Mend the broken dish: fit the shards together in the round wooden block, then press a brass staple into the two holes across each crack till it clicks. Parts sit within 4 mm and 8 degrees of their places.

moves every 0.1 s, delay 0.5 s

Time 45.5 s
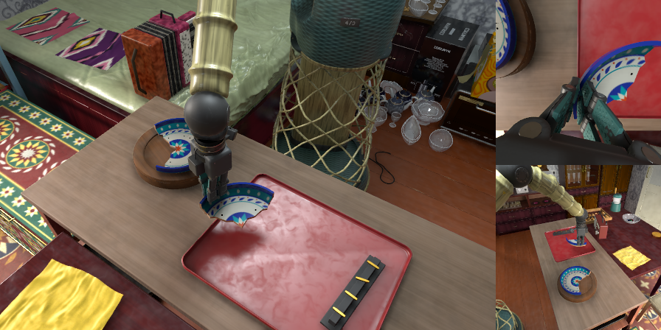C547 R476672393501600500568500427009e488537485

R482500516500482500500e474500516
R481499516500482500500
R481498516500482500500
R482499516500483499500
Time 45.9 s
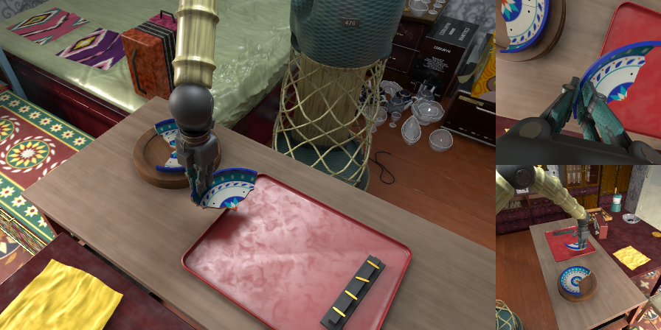C547 R468671399500600500585500448009e478536491

R482499516500483499500
R480499517500482500500
R480499517500482500500
R481499517500482500500
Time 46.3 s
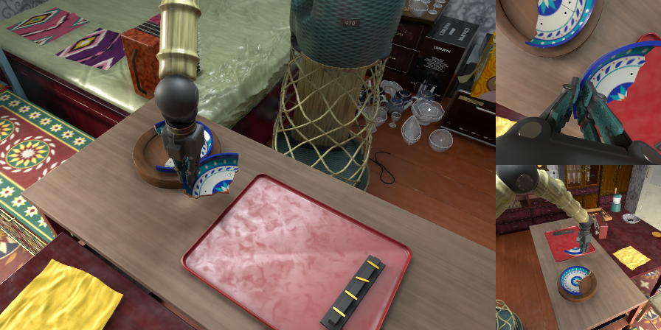C547 R460671406500600501596501474009e468536498

R480498517500482500500
R479498518501482500500e475505523
R479499519501482499500
R478500520500483499500
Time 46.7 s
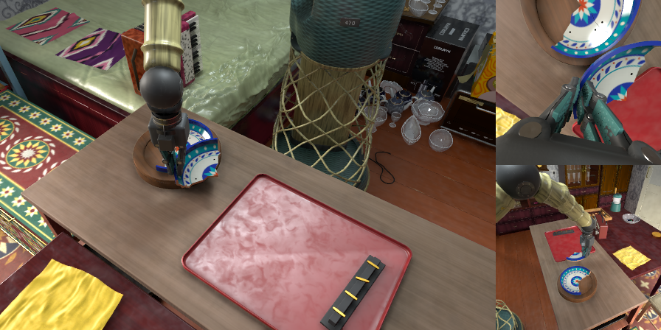C547 R451672414499600500600501501009e458536506

R477500520500483500500
R477500521500482500500
R477503520500483500500
R478506519500485500500
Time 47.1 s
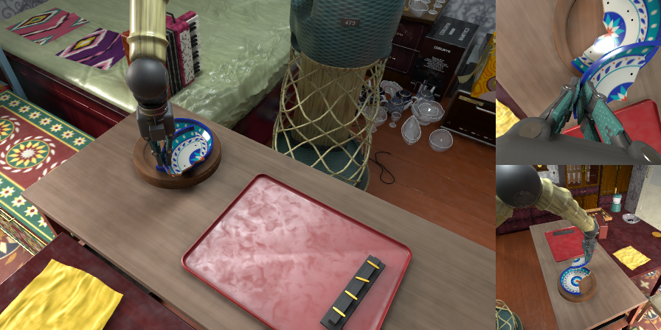C547 R442671421499600500596501528009e447538516

R483511515501490500500
R489514510501496500500
R495512504
R499507501
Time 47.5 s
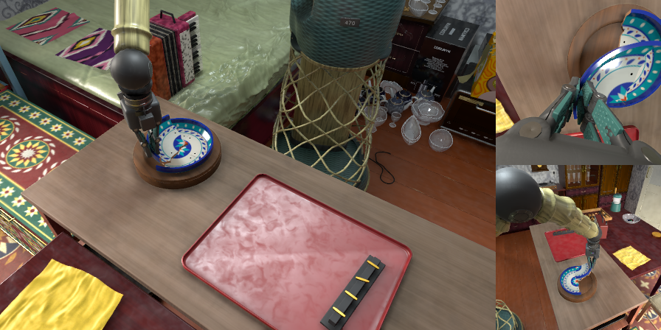C547 R432672430499600499585501553009e438541527

R501502501
hold
hold
hold
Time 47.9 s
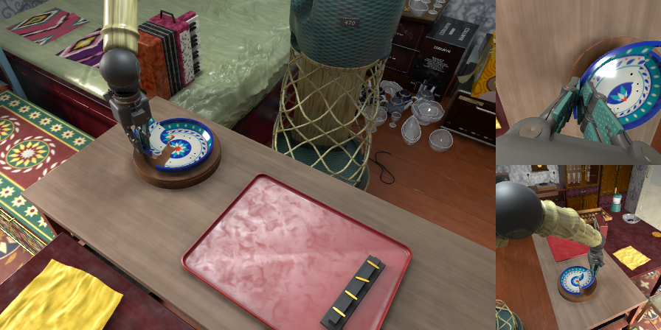C547 R425678436499600499577501563009e433545530

R501502499e498504499
R502506498e498506496
R502509498
R501510499
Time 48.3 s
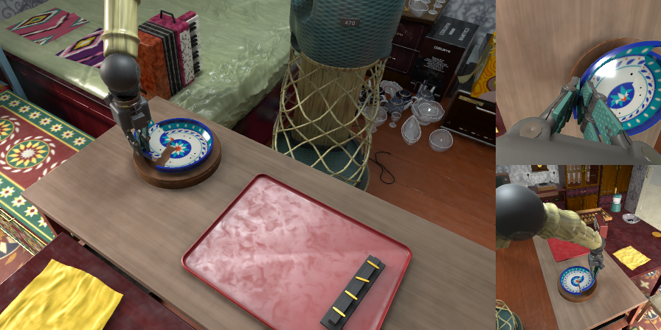C547 R425679436499600499578501563009e433545529

R501510500
R501509500
R501508500
R501507500
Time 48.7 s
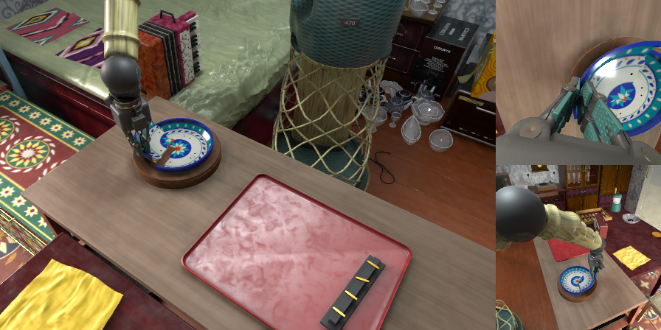C547 R425681436499600499578501563009e433547528

R501503501
R502500501
R503500501
R503500500
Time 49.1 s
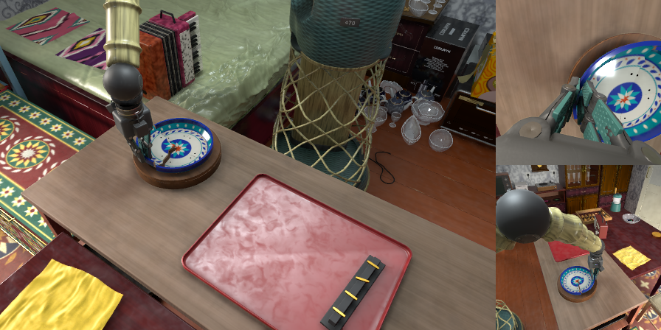C547 R425686435499600499578501563009e433549525

R502500500
R501501500
R501501500501500499500
R500501500
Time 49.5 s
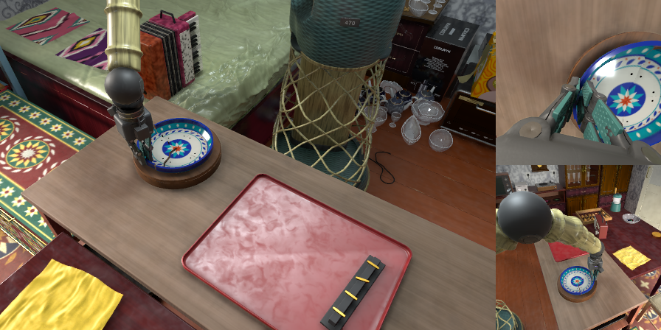C547 R425688436499600499578501563009e433550525

hold
R501500501
hold
hold
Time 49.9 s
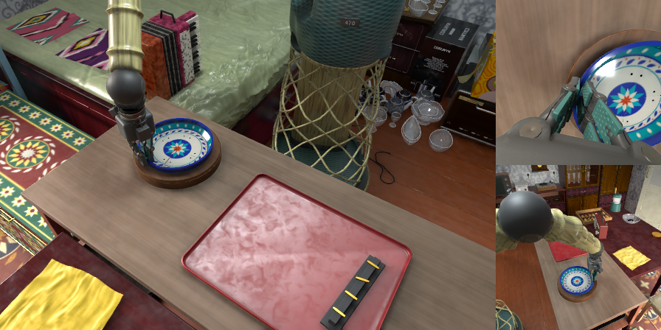C547 R426689436499600500578501563009e433550524

R501499500500500500517
hold
hold
hold
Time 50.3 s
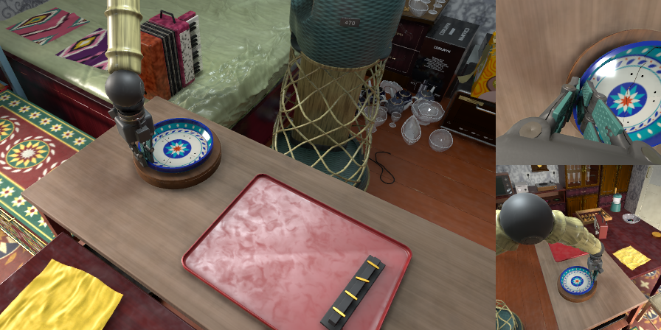C547 R426689436500600500578500563009e432551524

R500499500
R500493500
R501485500
R502475500e500489512
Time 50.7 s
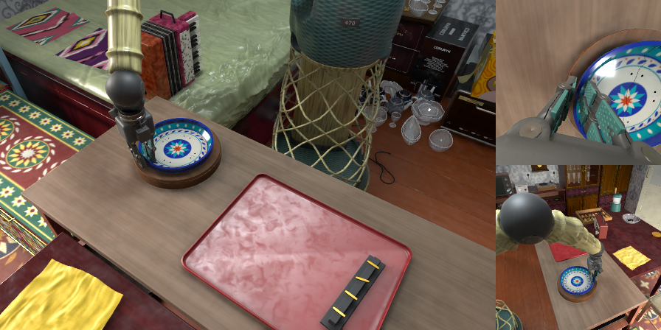C547 R426689436500600500578500563026e432551524

R504467499e502487513
R509468494e506486507
R515473489
R516483487
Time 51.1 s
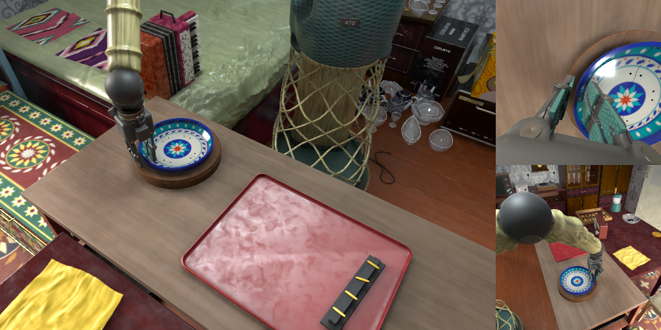C547 R426686435500600500578500563026e433549525

R514492490
R508497495
hold
hold
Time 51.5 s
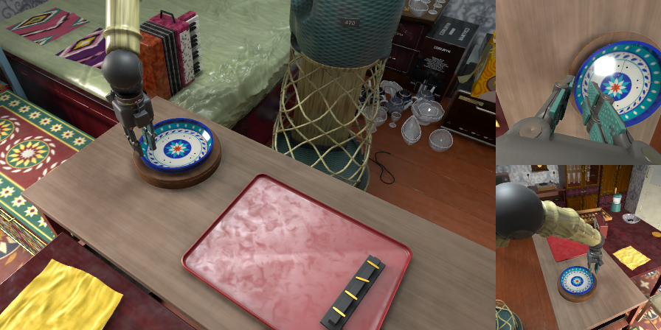C547 R429673433500600500578500563026e435543529

B500500505
B500500518
R502499499 B500500535
R503499497 B500500550
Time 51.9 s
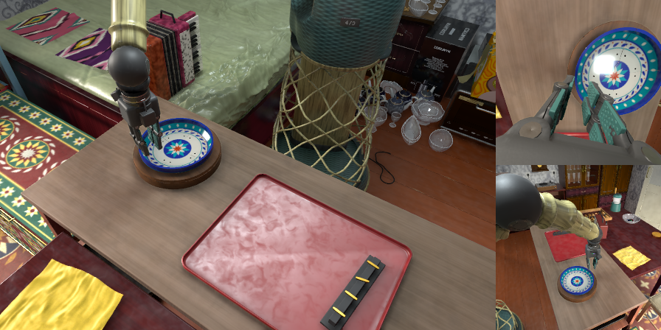C547 R433671430500600500578500563026e437542527

B500500560
B500500562
B500500559
B500500549
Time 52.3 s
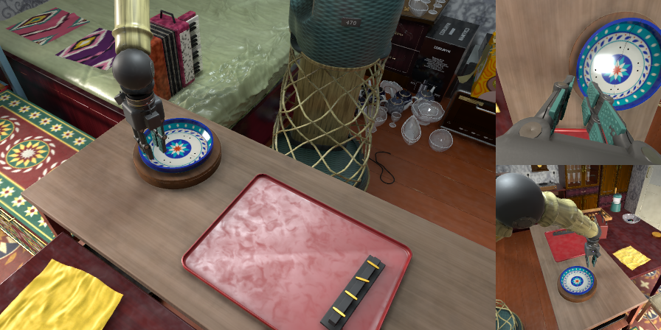C547 R442671422500600500574500567026e441542519

B500500534
B500500515
R497499502
hold
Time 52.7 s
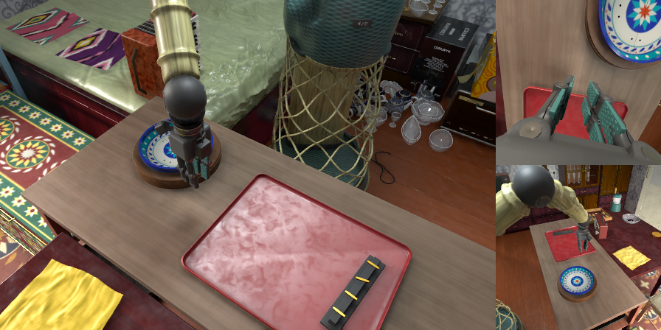C547 R475671398500600500561500579026e456542492

R500500501
hold
hold
hold
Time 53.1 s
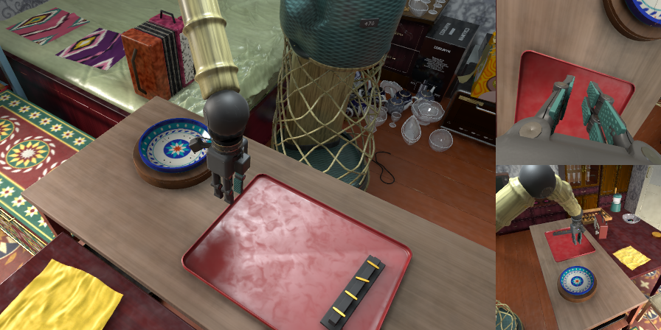C547 R486671391500600500556500583026e462542484

hold
hold
hold
R506500497
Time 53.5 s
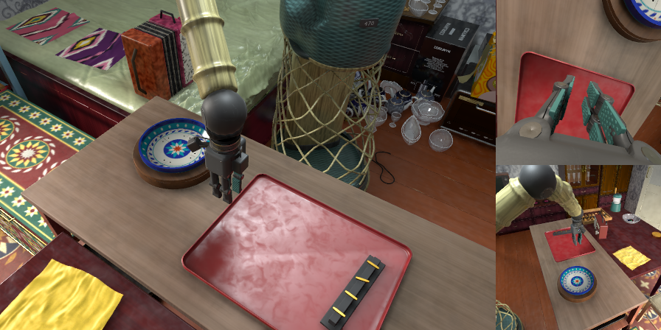C547 R486671391500600500556500583026e462542485

R513501493500499500500
R522502488500498500500
R529502484500498500500
R536503480500497500500
R542504476499496500500
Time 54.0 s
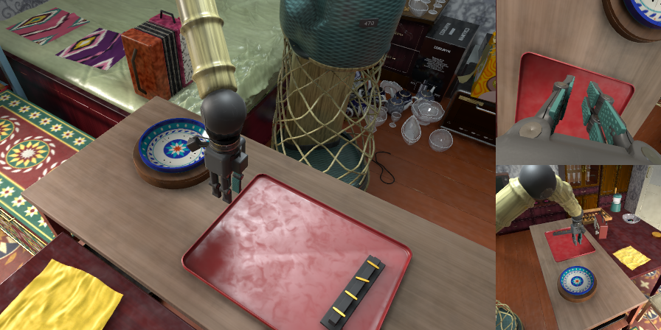C547 R486671391500600500556500583026e462542484

R545505476499496500500e529509474
R546504475499496500500e528511475
R545504475499496500500
R545505475499495500500
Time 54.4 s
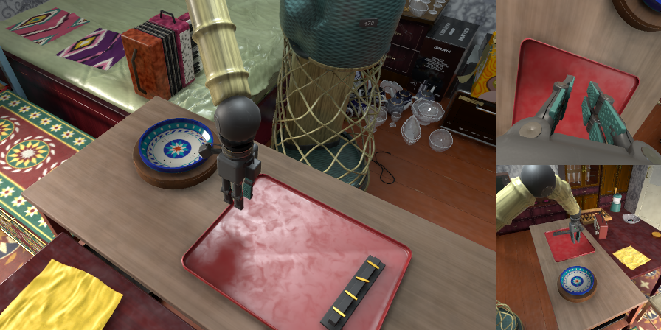C547 R496672385500600500554500584026e471543476

R545505475499495500500
R545504475499495500500
R544504475499495500500
R545505475499496499500
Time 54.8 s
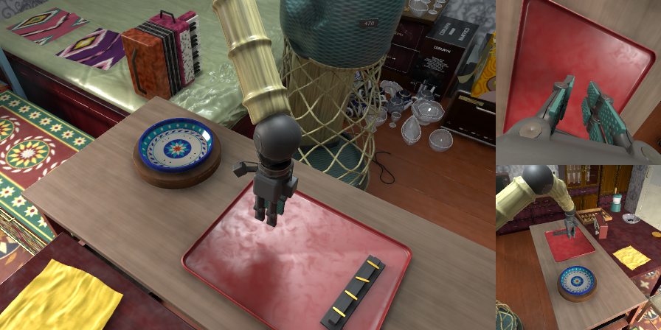C547 R516674374500600500548501588026e484547465

R545507475500496499500e531522480
R543509475499496500500e531524481
R538514479499496500500
R530519484499497500500
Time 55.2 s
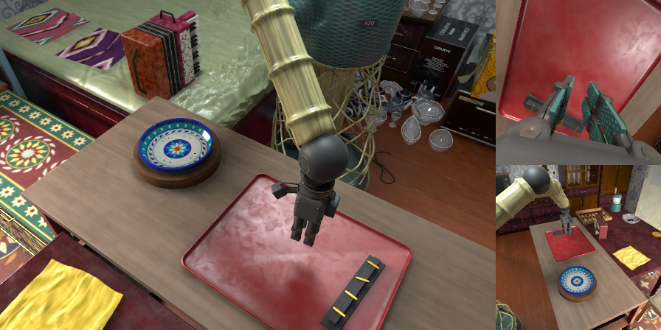C547 R535676363499600499541501591026e499553455

R517520490
R507518496
R501512500
R500506500
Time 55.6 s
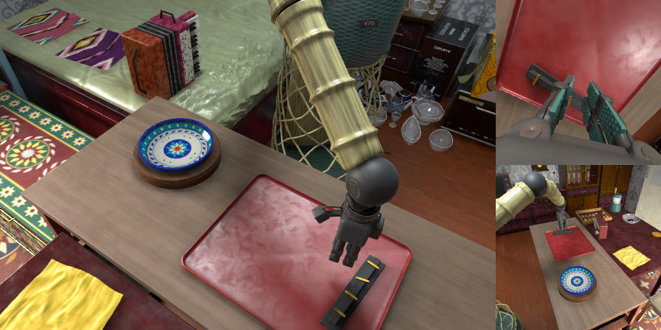C547 R554680352499600499536501593026e513564446

hold
R500500500500499500500
hold
hold
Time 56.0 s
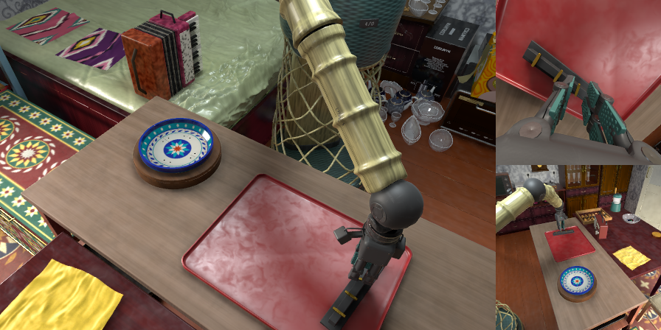C547 R560688348499600499534501594026e518570443

hold
hold
R503503500500501500488
R506507499499502499500
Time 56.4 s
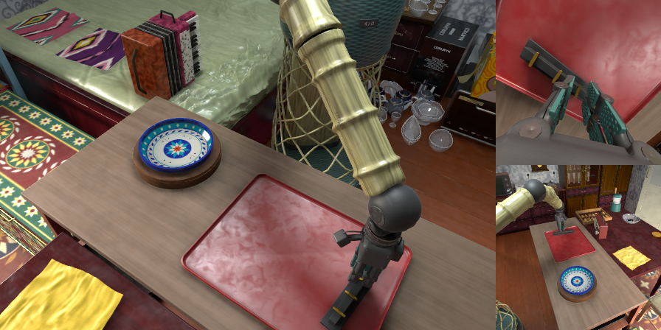C547 R560689348499600498533502594026e518571443

R506510499499502499500
R504509500500502500500
R502507500
R501504500
hold
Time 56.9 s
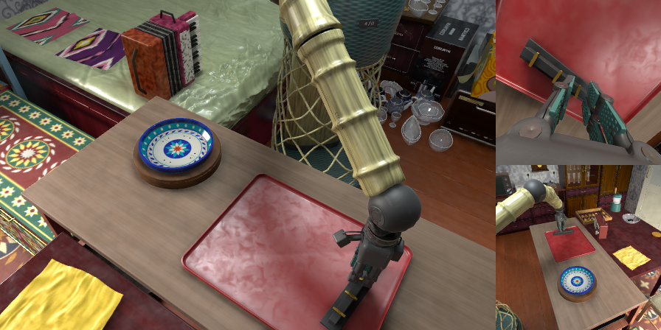C547 R561690348500600498534502594015e519571442

hold
R500500500500500500486
R500500500
hold
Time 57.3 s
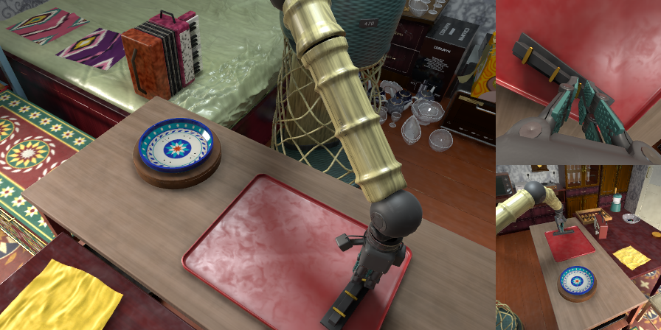C547 R563694347500600498536502593014e520573442

hold
hold
R500502500
R500504500500502500500
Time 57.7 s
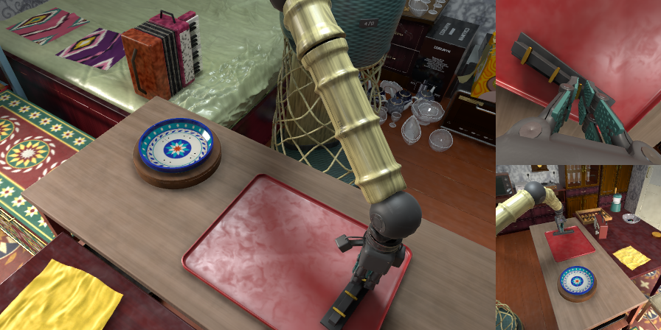C547 R563694347500600498536502593005e520574442

R500504501500512500500
R500504501500522500500
R500504501500523501500
R500503501500519501500
R500501500500512500500
R500497500
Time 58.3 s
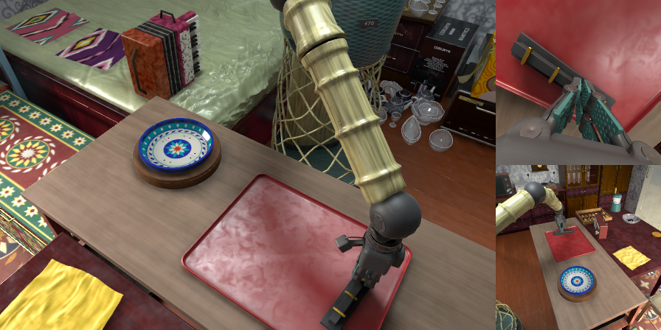C547 R563694347500600498540502592005e521573442

R500493500e497497501
R501491500e497496501
R500494501e499497501
Re500499500
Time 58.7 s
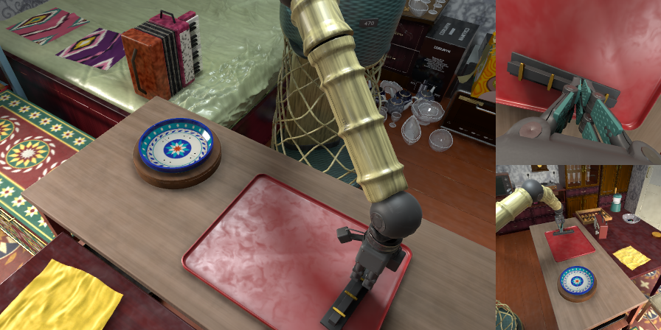C547 R563694348499600498565502576005e524571442

R500500500
hold
R501498501
R500493501
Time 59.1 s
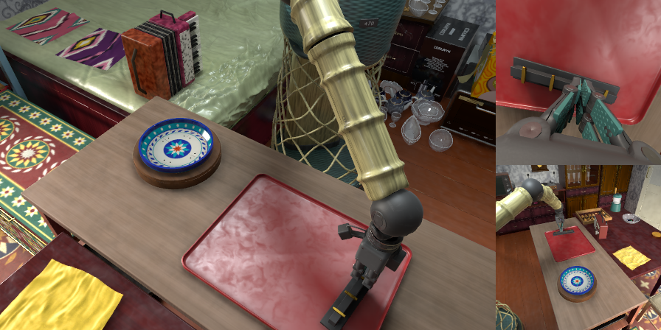C547 R563692347500600498567502575005e524570442

R498486502
R492478506
R484473511500499500500
R473477520501498500500
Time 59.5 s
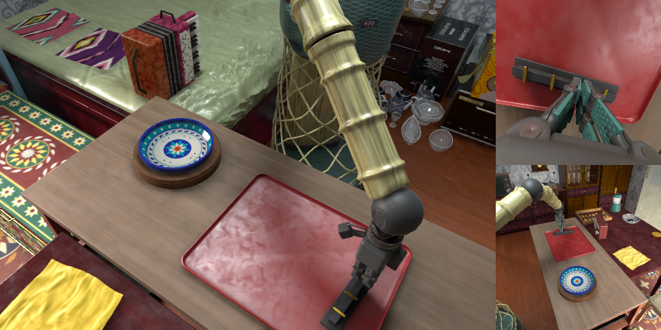C547 R562692347500600498567502575005e524570442

R464484527501497500500e466474518
R459491530501497500500e461477520
R457496532501497500500e462480520
R457499532501497501500e464482520
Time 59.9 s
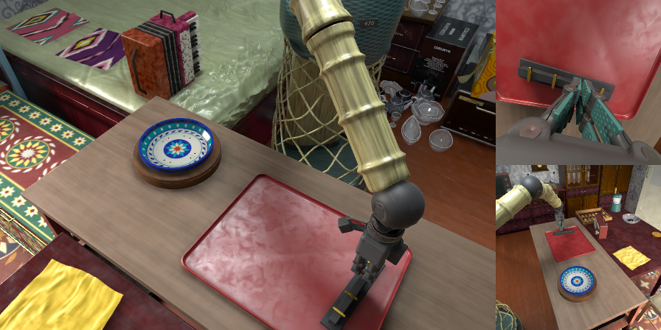C547 R560685349500600497566502575005e520562446

R458499532501497501500
R457500532501497500500
R457500532501497500500
R457499532501497500500
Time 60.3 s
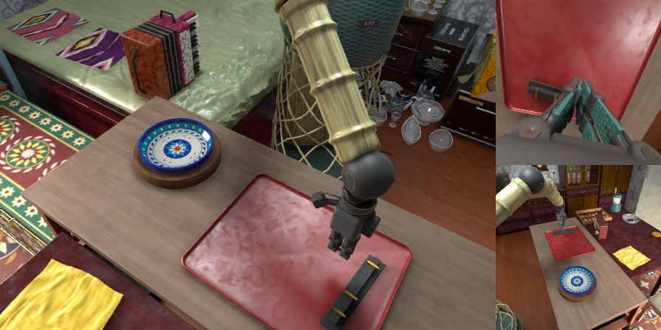C547 R544679361500600498563502578005e504551454

R457499531500497501500
R458499531500497501500e466492526
R458499532501496500500
R458499532501496500500
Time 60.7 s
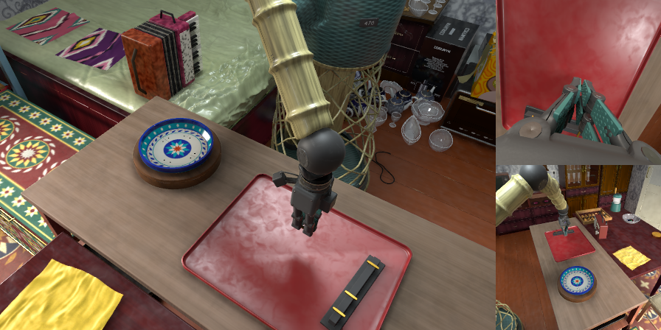C547 R526679375500600498559502580005e489545464

R457499532501497501500
R458499532501497501500
R458499532501497500500
R457499531501497500500e468501533
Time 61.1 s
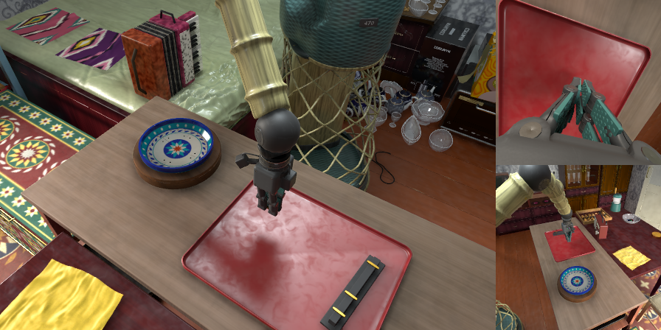C547 R507679389500600498555502583005e473541476

R457500531501497501500e469502534
R458499532501497501500
R458498532501497501500
R458498532501497501500
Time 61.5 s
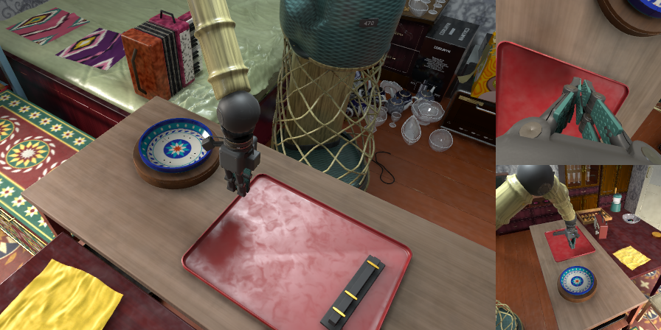C547 R488679403500600498551502586005e459539490

R458499531501497501500
R457500531500497501500e477504537
R458503531500497500500e486499530
R464511527501498500500e502491510
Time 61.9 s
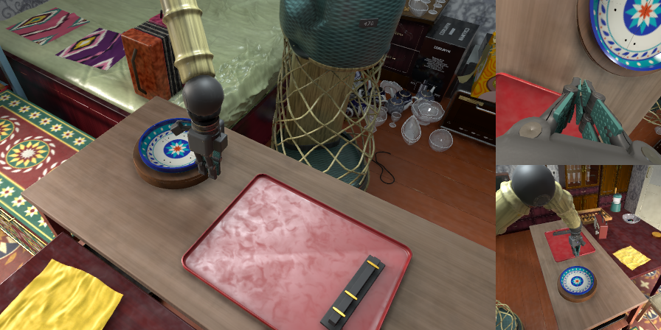C547 R469679417500600499547501588005e446540506

R472517520501499501500e510490494
R484520511e507498488
R495518505500499501500
R500512502
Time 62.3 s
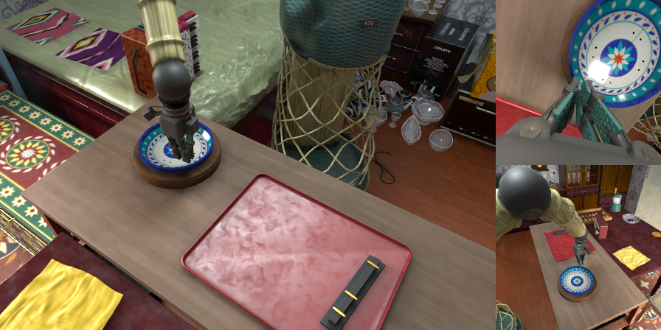C547 R451679431500600499542501591005e437540522

R500507500
hold
hold
hold
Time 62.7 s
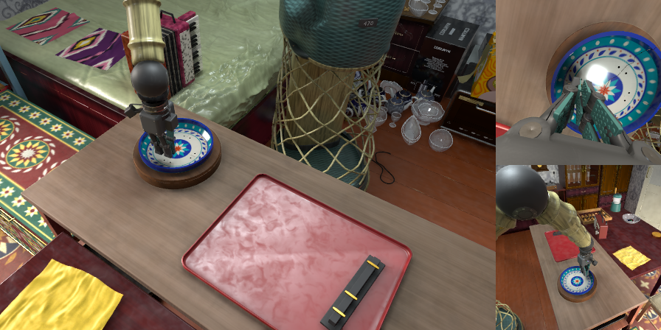C547 R441687439500600500541500591005e439539518

hold
hold
hold
R501502501
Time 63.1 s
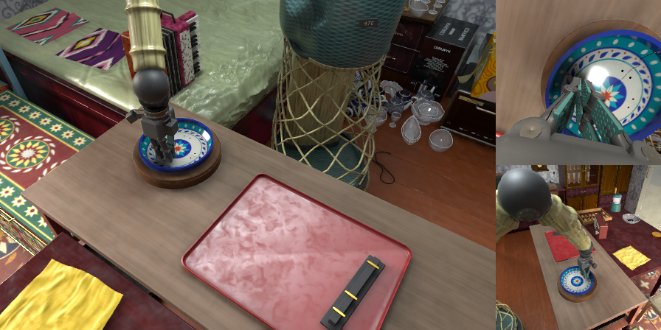C547 R440690439499600500540501592005e439541517

R502504501
R502505500
R501504500
R500503500
